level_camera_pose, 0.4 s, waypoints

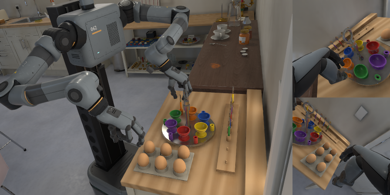R -133 488 590, 0 100 0, 96 0 -27, 67, tips 16 5 123, 27 88 124, 6 89 125, -13 40 66. L 73 538 907, -3 100 -3, -94 -2 35, 22, tips 17 -28 124, 25 -66 125, 6 -66 124, -13 -40 65. Base. Camera 655, -7 50 86, 99 14 0
R467622398500600500596500473067t500500500i500500500m500500500r500500500 L518634477497600497406498535022t500500500i500500500m500500500r500500500 B500500500

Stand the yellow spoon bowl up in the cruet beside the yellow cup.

Rr500500499 L518630477497600497406498535022r500500501
